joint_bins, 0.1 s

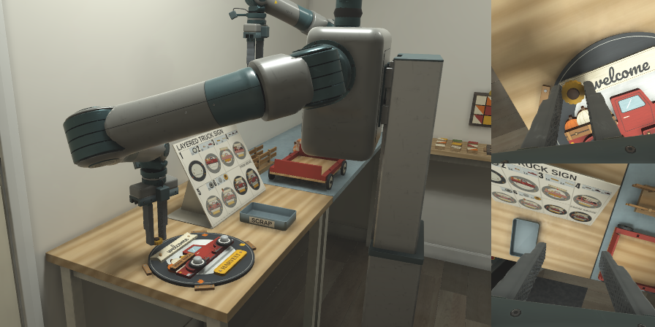R joints 117 74 -88 120 -69 110 -131, 434 -427 479, 0 0 -100, 0 -100 0, 75. L joints 74 35 -104 112 68 -74 61, 506 149 70, 1 0 -100, -34 -94 0, 31. Torso joints 828. Base. Camera -116 1121 636, 33 -90 -29, -93 -36 2

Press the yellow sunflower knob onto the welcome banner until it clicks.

128 128 128 128 128 128 128 149 128 128 128 128 128 128 128 0 128 128 128 128
